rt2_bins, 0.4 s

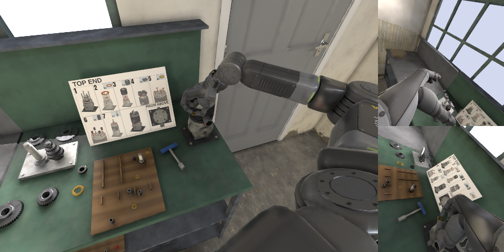R 454 -331 1042, 0 0 -100, 87 49 0, 4, tips 18 33 107, 18 59 109, 6 44 65, -10 42 58, -22 41 52. L 280 351 1432, 71 -55 -43, -63 -78 -3, 96, tips 15 12 123, 21 -106 124, 4 -106 125, -13 -107 122, -28 -104 102. Base. Head -34 45. Camera 57 -45 1474, 59 -39 -71, -55 -83 0

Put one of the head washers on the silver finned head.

0 152 63 135 128 128 130 255 128 127 128 128 128 128 128 128 128 128 128 128 128 128 128 128 128 128 128 128 128 0 128 128 128 128 128 128 128 128 128 128 128 128 128 128 128 128 128 128 128 128
